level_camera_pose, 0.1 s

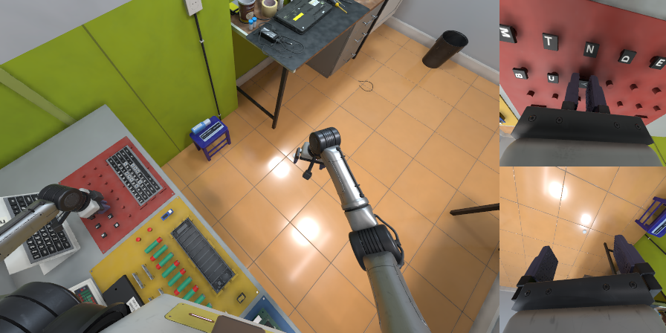R 239 714 300, 0 100 0, -97 0 26, 94. L -572 749 123, 0 100 0, -70 0 72, 15. Camera 773, 0 93 36, 100 0 0
R560679325500600500403500526094 L357687281500600500430500572015

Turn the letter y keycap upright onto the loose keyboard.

L358684282500600500424500565009
